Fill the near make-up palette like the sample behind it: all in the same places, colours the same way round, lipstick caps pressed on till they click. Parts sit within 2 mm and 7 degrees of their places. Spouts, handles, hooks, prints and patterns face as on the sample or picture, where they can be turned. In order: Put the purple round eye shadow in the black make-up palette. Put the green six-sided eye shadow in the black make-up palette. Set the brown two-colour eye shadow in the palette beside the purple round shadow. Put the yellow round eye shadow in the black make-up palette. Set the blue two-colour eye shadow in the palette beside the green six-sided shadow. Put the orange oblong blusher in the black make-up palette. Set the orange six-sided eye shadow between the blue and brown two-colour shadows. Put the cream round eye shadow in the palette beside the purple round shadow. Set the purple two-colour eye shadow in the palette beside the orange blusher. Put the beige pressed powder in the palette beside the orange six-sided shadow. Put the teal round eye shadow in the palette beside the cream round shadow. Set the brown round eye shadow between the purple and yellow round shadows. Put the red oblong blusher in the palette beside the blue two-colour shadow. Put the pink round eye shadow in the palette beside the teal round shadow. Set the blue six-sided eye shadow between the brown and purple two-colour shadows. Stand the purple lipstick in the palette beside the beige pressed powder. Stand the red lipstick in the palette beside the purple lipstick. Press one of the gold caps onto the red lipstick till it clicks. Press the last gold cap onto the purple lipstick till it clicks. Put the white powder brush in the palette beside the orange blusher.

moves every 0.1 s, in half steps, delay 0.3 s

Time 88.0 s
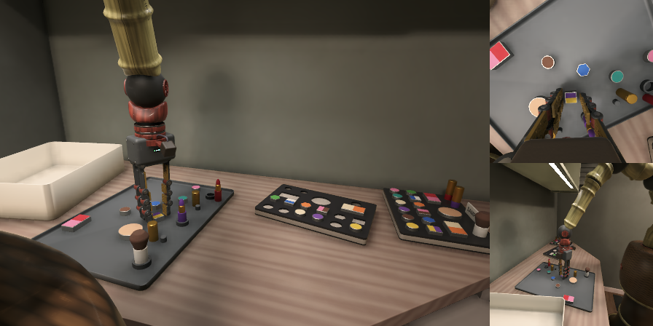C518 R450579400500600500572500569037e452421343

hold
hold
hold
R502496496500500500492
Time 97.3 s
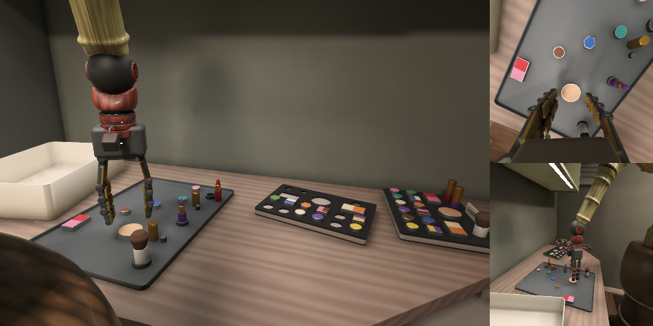C518 R440573383500600499597500526061e446411333

R499496498
hold
hold
hold
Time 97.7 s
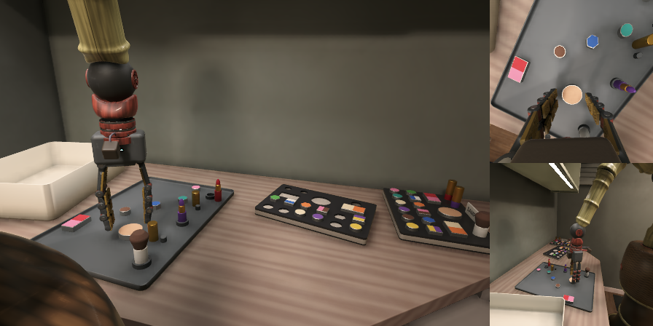C518 R440574383500600500597500526061e446412334

R503496498
R507496495
hold
R503498498
hold
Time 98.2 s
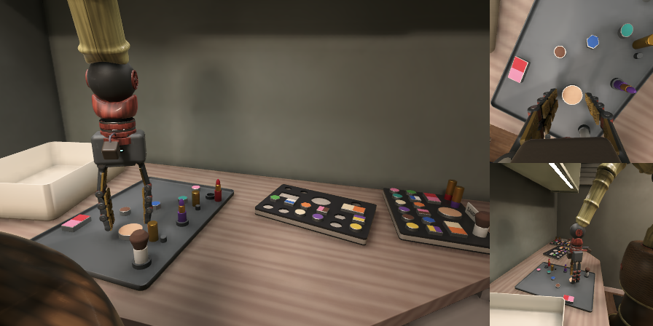C518 R441574383500600500597500526061e446412334

hold
R501506497
R501514497
R502518496
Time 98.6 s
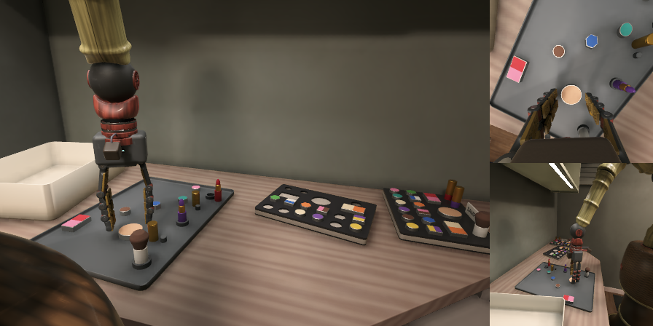C518 R441575383500600500597500526061e446412334

R501514497500500500480
R501508497
R501502497
hold
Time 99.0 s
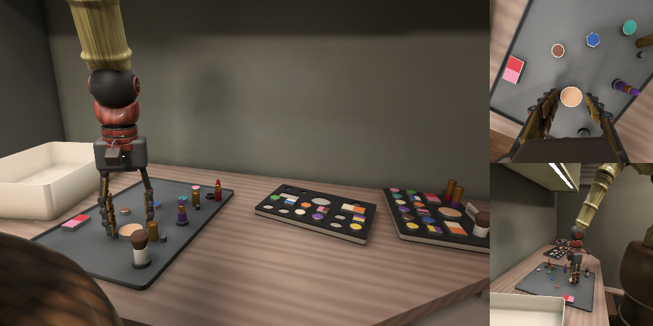C518 R441578383500600500597500526061e446415336

hold
hold
R501484497
R502466499500500500492
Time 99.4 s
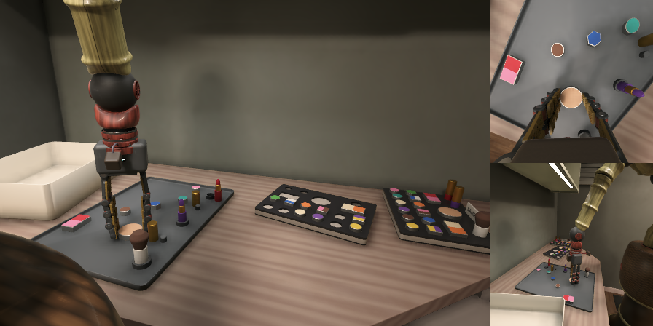C518 R441579383500600500597500526048e446416336

R504442499
R512428499
R538422510
R571428522500500500500
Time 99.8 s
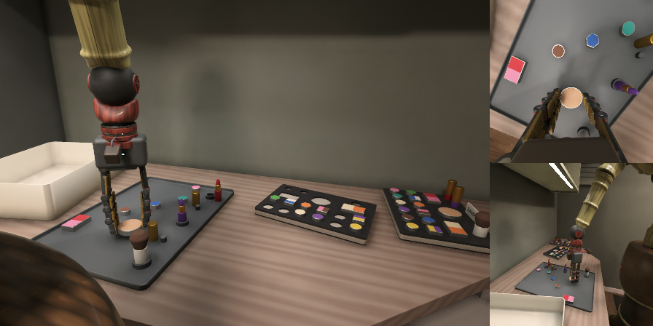C518 R441573383500600500597500526048e446411333

R600444533
R616462539
R621478538
R622486540
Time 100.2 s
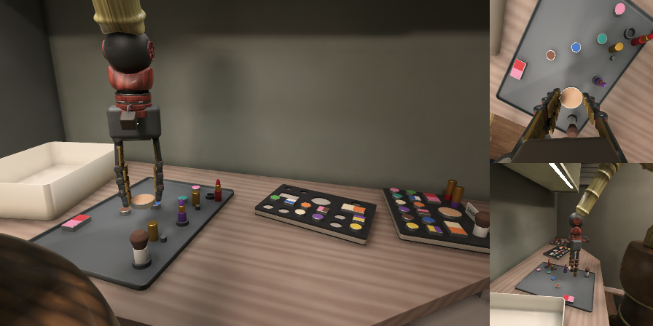C518 R453559388499600500597501526048e454403328

R622492540
R624498539
R625500540
R625504540
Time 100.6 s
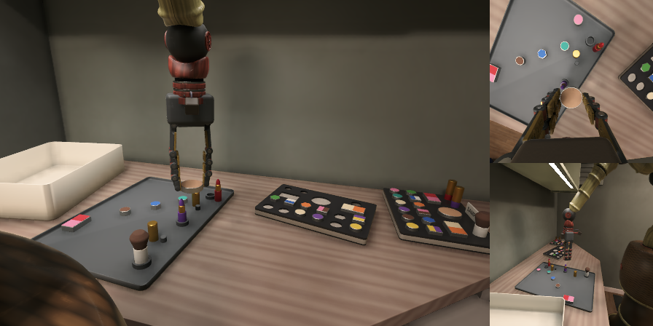C518 R478556397499600500597501526048e468406330

R624510539
R624514539
R622516540
R622516540
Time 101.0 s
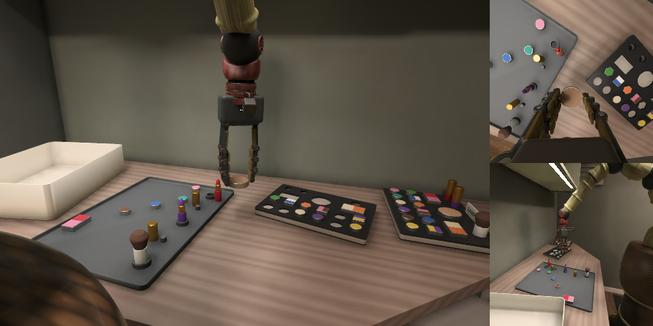C518 R504558406499600500597501526048e481414335

R621522538
R618526538
R606530534
R592528529
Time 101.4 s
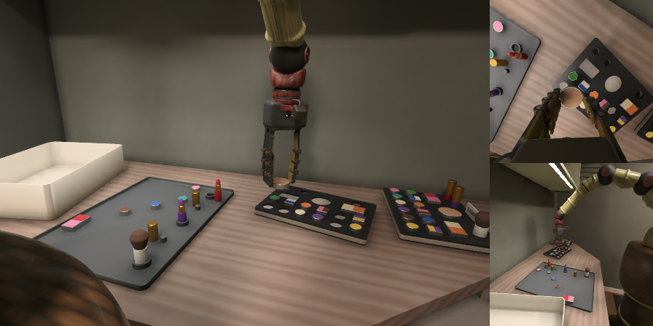C518 R529562415499600499597501526048e495427340

R571528522
R549526515
R526522509
R511514505
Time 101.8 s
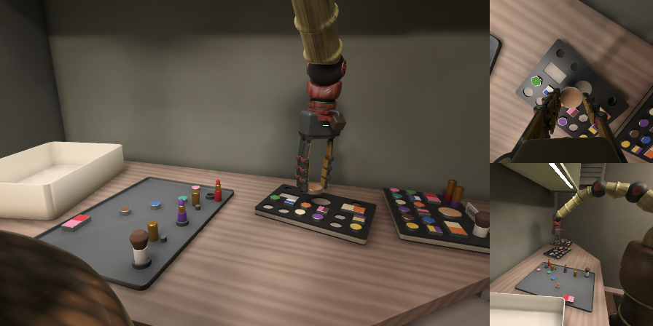C518 R549568422499600500596501526048e505444343

hold
hold
hold
hold
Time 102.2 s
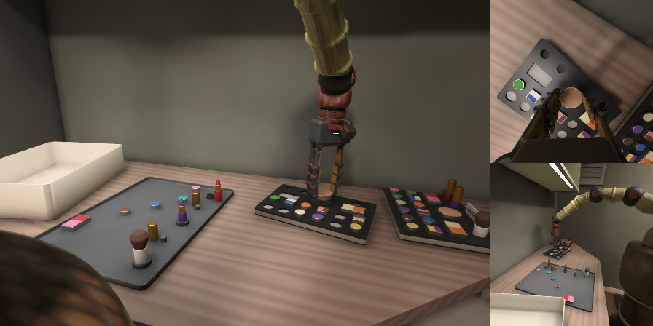C518 R553572424499600500597501526048e507449344

hold
R496498498
hold
R495496496
hold
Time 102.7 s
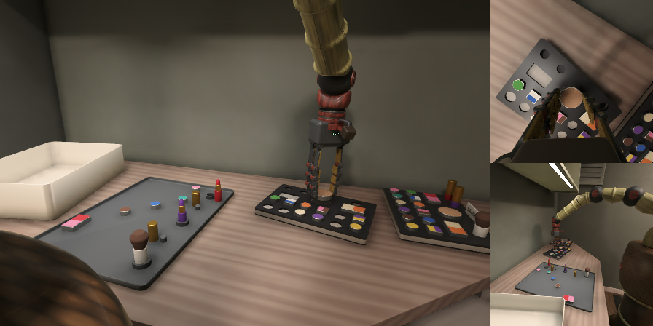C518 R553572424499600500597500526048e507449344

hold
Re505516514
R499502498
R499506498
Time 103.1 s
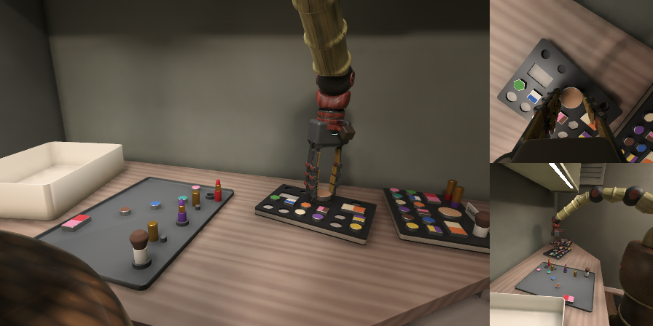C518 R552572424499600500597500526048e507449344

R498510497
R499506498
R498506497
R498506497
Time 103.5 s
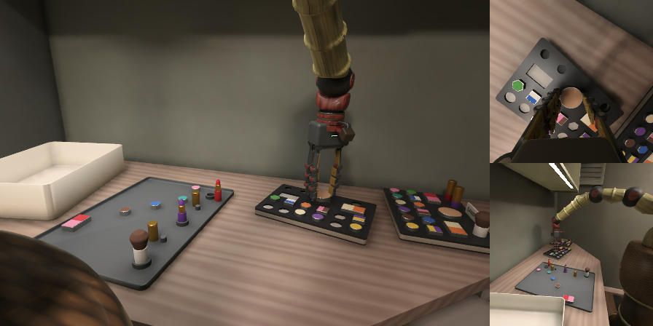C518 R552574424499600500597501526048e507450345

R498504497
hold
R499498498
hold
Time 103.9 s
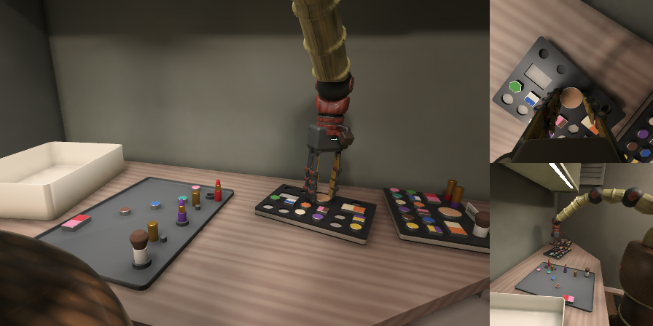C518 R552576424500600500597500526048e508451345

hold
R498496497500500500510
R498496497500500500506
hold
hold
